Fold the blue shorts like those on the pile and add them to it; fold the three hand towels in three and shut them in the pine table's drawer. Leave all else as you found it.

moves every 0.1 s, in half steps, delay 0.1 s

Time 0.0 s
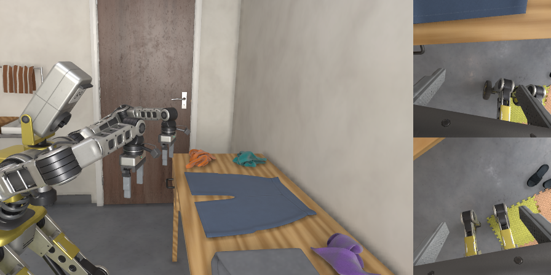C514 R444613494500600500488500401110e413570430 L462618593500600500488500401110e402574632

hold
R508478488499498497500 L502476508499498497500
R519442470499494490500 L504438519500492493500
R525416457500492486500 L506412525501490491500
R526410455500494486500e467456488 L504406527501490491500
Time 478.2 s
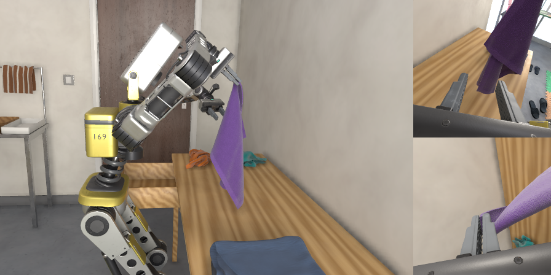C514 R532522543576564512437577490004e492509468 L522565596546542422414500449044e436561674

hold
hold
hold
hold
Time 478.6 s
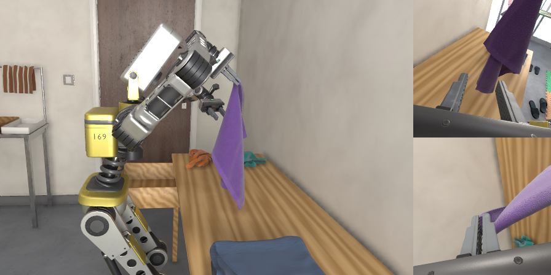C514 R532522543576564512437577490004e492509468 L522565596546542422414500449044e436561674

hold
hold
hold
hold
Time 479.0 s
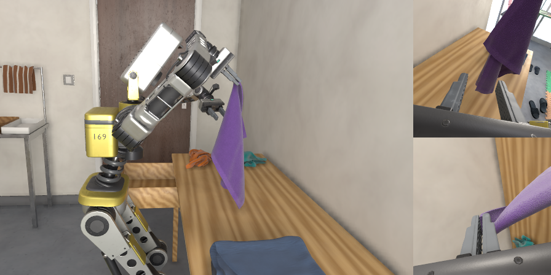C514 R532522543576564512437577490004e492509468 L522565596546542422414500449044e436561674

hold
hold
hold
hold
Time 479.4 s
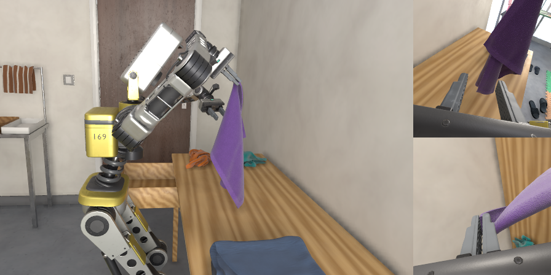C514 R532522543576564512437577490004e492509468 L522565596546542422414500449044e436561674

hold
hold
hold
hold
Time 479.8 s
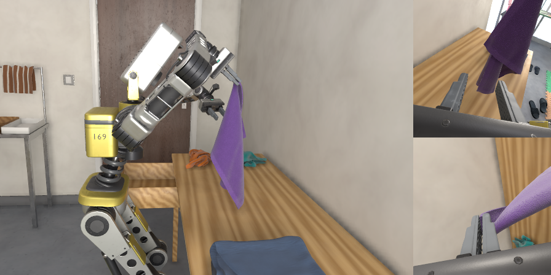C514 R532522543576564512437577490004e492509468 L522565596546542422414500449044e436561674

hold
R504500500500488500500 L500502496498504499494
R509500501500476500500 L503504492496506500500
R513500499500472500500 L505504489496506500500
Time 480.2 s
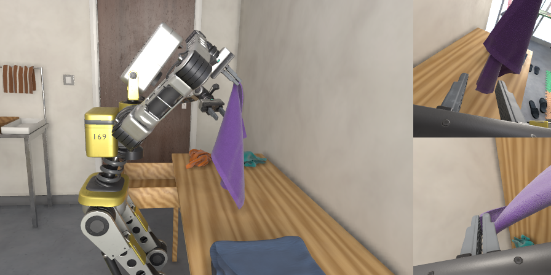C514 R533522543575564516437577486004e493511465 L522566596545541421413500451038e437561674

R510500499500470500500 L503504488497506498500
R510500499500470500500 L502504489497508498500
R510500499500470500500 L503504492497508498500
R510500499500472500500 L504504490497506498500
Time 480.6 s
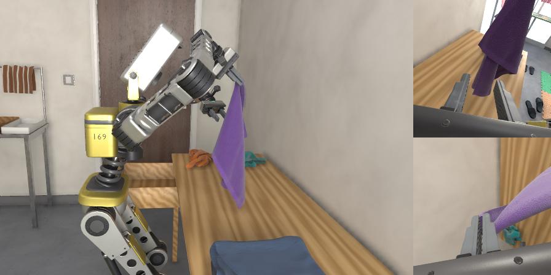C514 R535522543569564532442576473004e495517459 L523567593541538417411500455038e439563674

R508498498500472500500 L502504489494506498500
R508498498500470500500 L502504489494508498500
R508500498500470500500 L504504490497508498500
R509500496500472500500 L504504490497506498500
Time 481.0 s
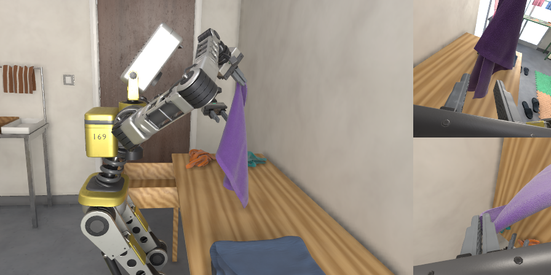C514 R537522543561564546449576461004e496523455 L523568591537535414408500460038e442564673

R508500498500472500500e502520485 L501504491496506500500
R507500500500470500500 L501504491496506500500
R508500498500470500500 L504504490497508498500
R509500496500472500500 L504504490497508498500
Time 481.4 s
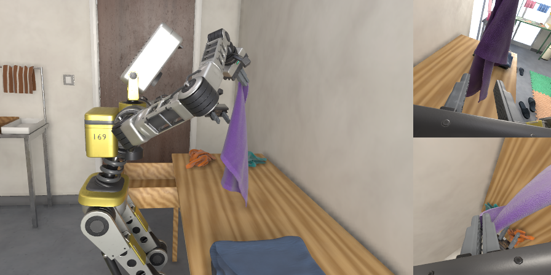C514 R539522543549564559458576451004e498528452 L524568589534532411407499464038e444566673

R507500497500472500500 L502504489495506497497e512500496
R507500500500470500500 L502504485494506498500
R510500499500468500500 L505502482496506500500
R512502500500468500500 L506504480496506500500
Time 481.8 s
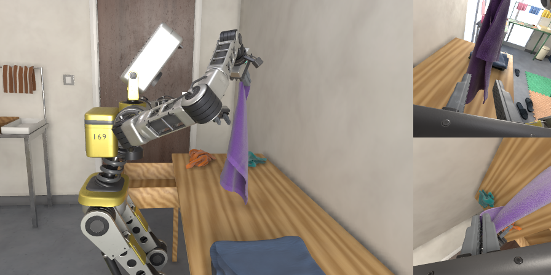C514 R541522542535564568470577443004e500532453 L524569586529528409405499469035e448567672

R510500499500468500500 L504504479496506500500
R510500499500468500500 L502504478496506500500
R510500499501468498500 L503504481497508498500
R510500499499468497500 L503504481497508498500
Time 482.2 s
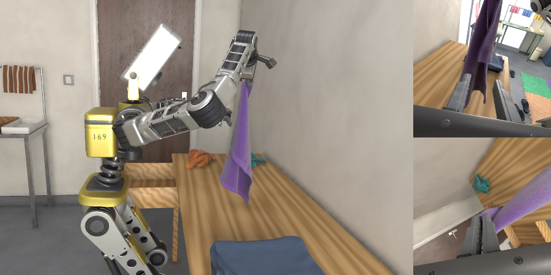C514 R544522542516564575486577438004e504535457 L526570581524525406403499475035e452569670

R510500499498468499500 L504502479496506500500
R510500499500468500500 L504502479494506498500
R510502499500468500500 L504504479494506498500
R509500496500468500500 L504504479496506500500
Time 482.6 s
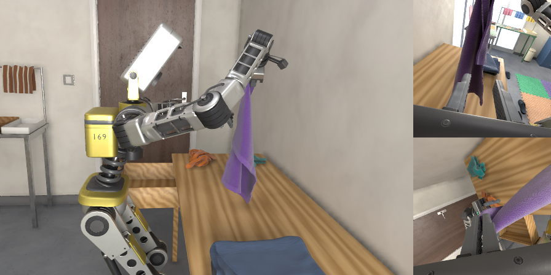C514 R545522542500564577500577436004e508535464 L526571577520522404402499479035e456571668

R509500496498468499500 L504502479496506500500
R511500498498470499500 L504502479496506500500
R508498498500470500500 L505504482496506500500e517520487
R504500498500482500500 L502502489
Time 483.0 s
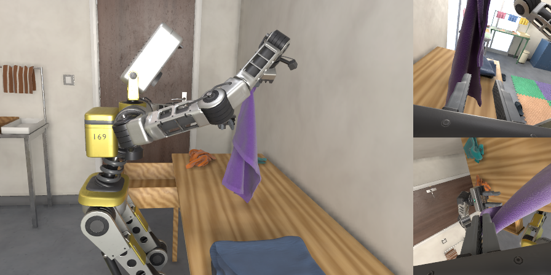C514 R548522541482564574514577437004e510533475 L527571573516518403401499484035e460575665

R501500498500494500500
hold
L500500500
hold
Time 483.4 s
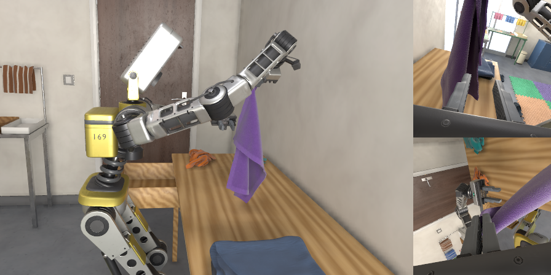C514 R548522541477564573518577438004e510532476 L527572572515518403401499485035e461575665

hold
R500500500
hold
hold
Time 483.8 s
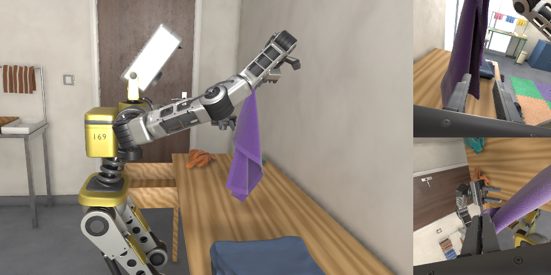C514 R548522541478564573518577438004e510532476 L527572572515518403401499485035e461575665

hold
hold
hold
hold
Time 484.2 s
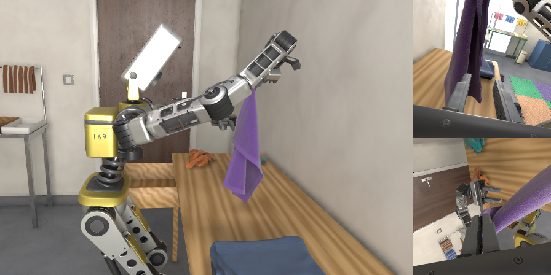C514 R548522541478564573518577438004e510532476 L527572572515518403401499485035e461575665

hold
hold
hold
hold
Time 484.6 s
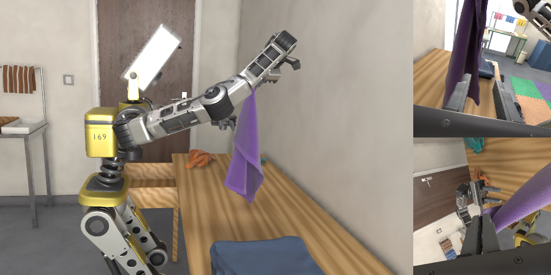C514 R548522541478564573518577438004e510532476 L527572572515518403401499485035e461575665

hold
hold
hold
hold
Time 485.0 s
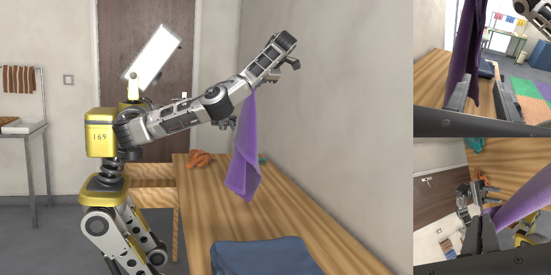C514 R548522541478564573518577438004e510532476 L527572572515518403401499485035e461575665

hold
hold
hold
hold
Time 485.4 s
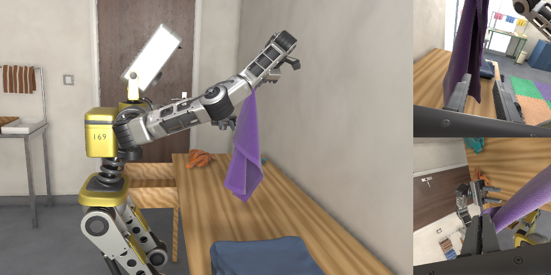C514 R548522541478564573518577438004e510532476 L527572572515518403401499485035e461575665

hold
hold
hold
hold
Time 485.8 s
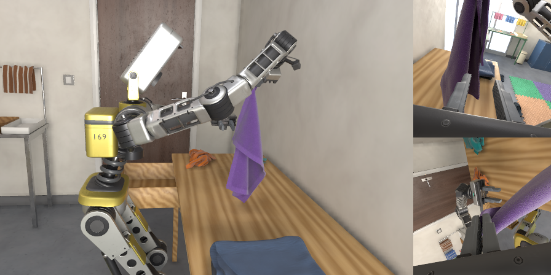C514 R548522541478564573518577438004e510532476 L527572572515518403401499485035e461575665

hold
hold
hold
hold
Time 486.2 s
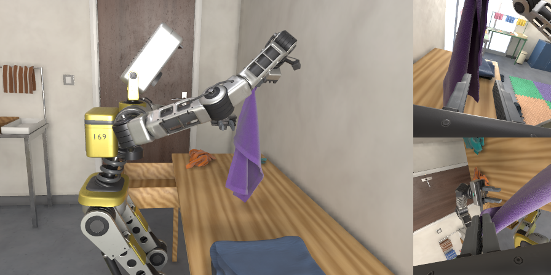C514 R548522541478564573518577438004e510532476 L527572572515518403401499485035e461575665

hold
hold
hold
hold
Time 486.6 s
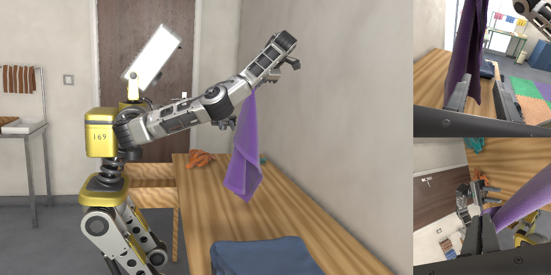C514 R548522541478564573518577438004e510532476 L527572572515518403401499485035e461575665

hold
hold
hold
hold
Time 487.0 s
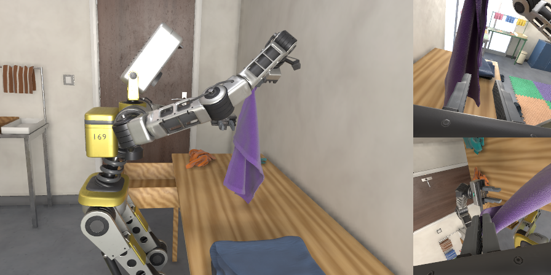C514 R548522541478564573518577438004e510532476 L527572572515518403401499485035e461575665

hold
hold
hold
hold
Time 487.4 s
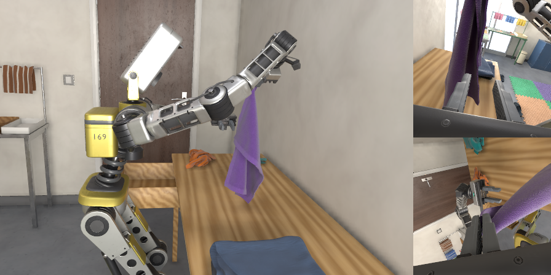C514 R548522541478564573518577438004e510532476 L527572572515518403401499485035e461575665

hold
hold
hold
hold
